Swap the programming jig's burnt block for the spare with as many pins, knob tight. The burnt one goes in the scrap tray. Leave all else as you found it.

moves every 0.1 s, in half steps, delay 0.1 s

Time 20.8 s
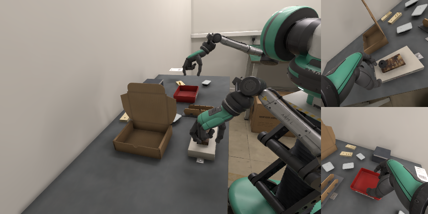C529 R538583480484588456406500533038t515510624i515583625m506544575r490540566l479539560e648570491 L530599364500600501598500479044t515484624i523425625m506424625r491460566l479461560e600584295

L508498586i501499500
L529500577
L540498538i500499500
L538498495
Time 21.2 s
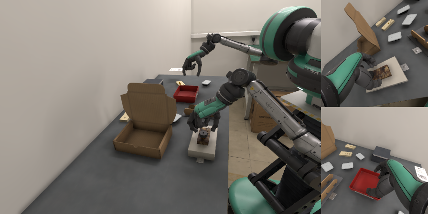C529 R538583480484588456406500533038t515510624i515583625m506544575r490540566l479539560e648570491 L534599379500600500598500479045t515484624i524424625m506423625r491460566l479461560e596586305

L518498459e519500461
L496500439e518494451
L486500427e521490447
L484502418m497509499
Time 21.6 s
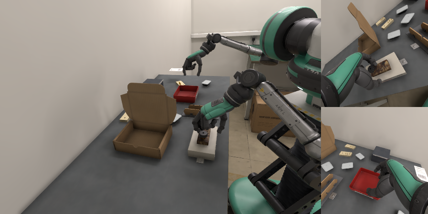C529 R537584481484588455406500534038t515510624i515583625m506544575r490540566l479539560e648570491 L535598368499600501598501479052t515484624i526415625m507417626r491460566l479461560e600585296

L479504442m498512498
L470504472i498511500m499504499
L472498495i500504500m499500500
Li500501500m500498501
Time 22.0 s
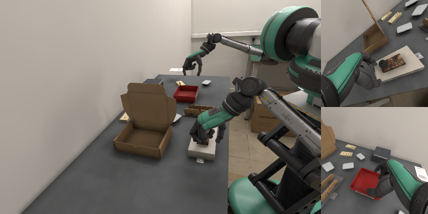C529 R538583480484588456406500533038t515510624i515583625m506544575r490540566l479539560e648570491 L530599362500600501598500479044t515484624i523424625m506425625r491460566l479461560e601584293

Li500499500
hold
Li500499500
hold
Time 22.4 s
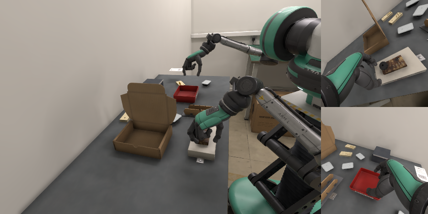C529 R538583480484588456406500533038t515510624i515583625m506544575r490540566l479539560e648570491 L530598362500600500598500479045t515484624i523424625m506423625r491460566l479461560e601584293

L500502518t500495500i500505500m500505500
L501504549i500505500
L501502558i500505500m500505500
L500500535498500500500t500496500i500505500m500505500
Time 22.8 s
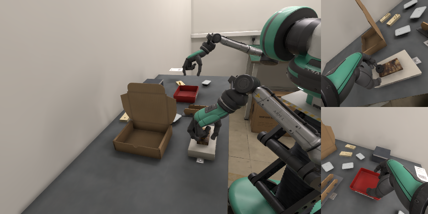C529 R538583480484588456406500534038t515510624i515583625m506544575r490540566l479539560e648570491 L530599370500600500598500479036t515479624i523428625m506428625r491460566l479461560e598584299

Li500505500m500505500
Lt500496500i500505500m500505500
Lt500496500i500505500m500505500
Lt500496500i500505500m500505500
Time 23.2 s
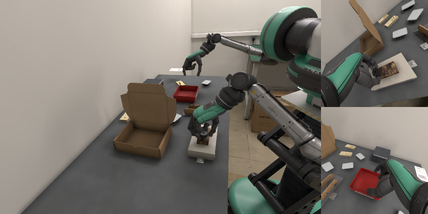C529 R538583480484588456406500533038t515510624i515583625m506544575r490540566l479539560e648570491 L530599371500600500598500479025t515475624i524434626m506434626r491460566l479461560e597584300

Lt500496500i500499500m500503500
Lt500497499i500502499m500502499
L502500500500498500500t501489497i499506498m500506497r500499498l500500498
L500498500500494500500t501483495i499510497m500509496r500500497l501500497
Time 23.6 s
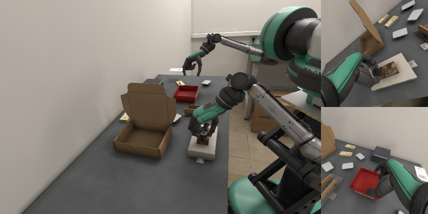C529 R538583480484588456406500533038t515510624i515583625m506544575r490540566l479539560e648570491 L530599371500600500598500480023t516473624i524435625m506435626r490460566l479461559e597584300

L500496500500490500500t501488497i499508498m500507497
L500494500500484500500t501488497r500500497l501499497
L502496500500486500500r500500497
L500498500500492500500t501486496l500500498
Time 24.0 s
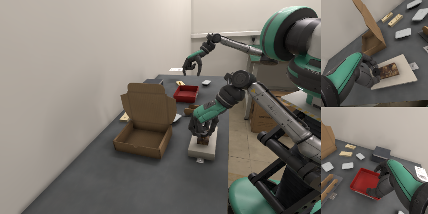C529 R538583480484588456406500533038t515510624i515583625m506544575r490540566l479539560e648570491 L530598371500600500599500489022t516473624i524435625m506436625r491460561l479460555e596584302

Lm500507497r499500497l500500498
Ll500500498
Lt501486496i499508498r500499497l500499498
Lt501485496l500499498
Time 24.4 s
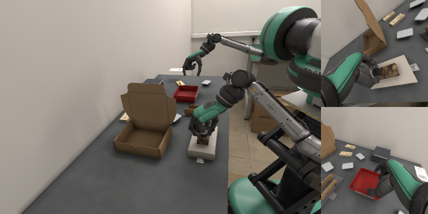C529 R538583480484588456406500533038t515510624i515583625m506544575r490540566l479539560e648570491 L530598371500600500599500490022t516473624i524436625m506436625r490460559l479460553e596584302

Lm500508497r500499498
Lt501484496r499499499l500499499
Li498509498l500499499
R499480498 L502496500t501483495r500499499
R495448497 L502490500i498509497r500498499
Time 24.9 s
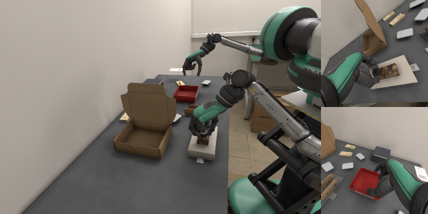C529 R538582480484588456406500534038t515510624i515583625m506544575r490540566l479539560e647570491 L530598371500600500599500490022t515473624i524436626m507436625r490459557l478458551e596584302

R484412488 L500476498m499509497
R473390477 L500460498501502502500t502482495i498510497
R460384462e421446549 L497452487503506513500
R450388449e413434547 L493454470507514530500
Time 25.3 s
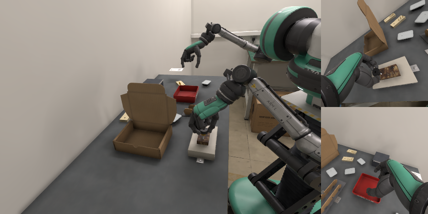C529 R532562476484588456406500534038t515510624i515583625m506544575r490540566l479539560e636563499 L530591370497600501599503488021t516473624i524436625m506436625r490457556l478458551e595583301

R444398433 L491464451508518545500
R441408418 L490476438508520553500
R444424405 L483488426504522552500
R447436395 L476498412499526547500
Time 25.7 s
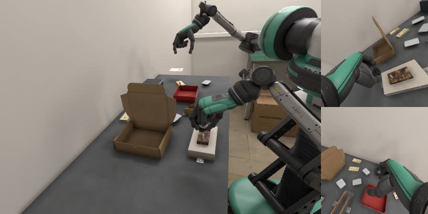C529 R522545463485588456406500533038t515510624i515583625m506544575r490540566l479539560e616547505 L527586361468595507592533478021t516473624i523436625m506436625r490457556l478458551e610584284

R453450386 L470510402488530532500e577452401
R461464378 L468526402478530513500e544434418
R473482372 L468538416477524501500e523442446
R486496369 L479546448484516498500e517468473
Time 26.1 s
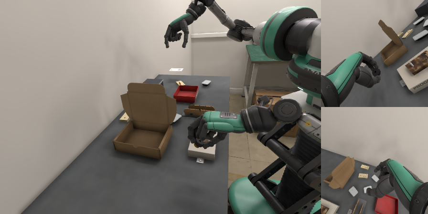C529 R513536440484589456406500534038t515510624i515583625m506544575r490540566l479539560e599530503 L520589342453588506578545456021t516473624i523436625m506436625r490457556l478458551e621573268

R498512370 L491542475492510500500
R510526373e435446462
R521540377 L500506498
R530554382
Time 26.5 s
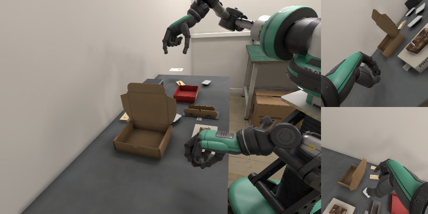C529 R514541410484589456406500534038t515510624i515583625m506544575r490540566l479539560e586518496 L518596336454588504575542449021t516473624i523436625m506436625r490457556l478458551e622572266

R536566391498502500500
R541578403
R545590416e443486447
R547598425e444488443
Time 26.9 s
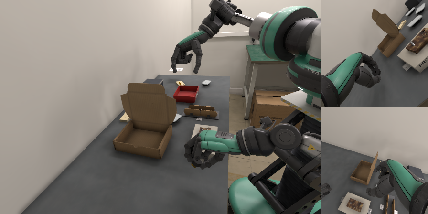C529 R520554392484588456406500535038t515510624i515583625m506544575r490540566l479539560e574511485 L518596336454588504575542449021t516473624i523436625m506436625r490457556l478458551e622572266

R545608439e446490440
R540614452
R535622465
R526624475
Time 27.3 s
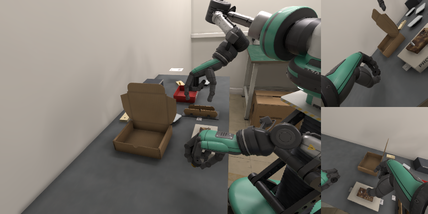C529 R529576380484588456406500535038t515510624i515583625m506544575r490540566l479539560e563511472 L518596336454588504575542449021t516473624i523436625m506436625r490457556l478458551e622572266

R518614486 Lt500482495
R508594494
R502562499
R502528500
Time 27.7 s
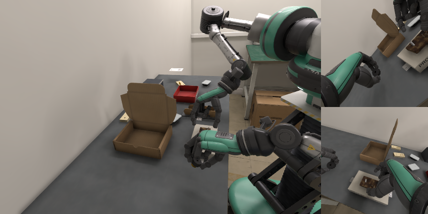C529 R532598377484588456406500535038t515510624i515583625m506544575r490540566l479539560e556519465 L518596336454589505575542449021t515473624i523436625m506436625r490457556l478458551e622572266

hold
hold
hold
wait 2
R500500500
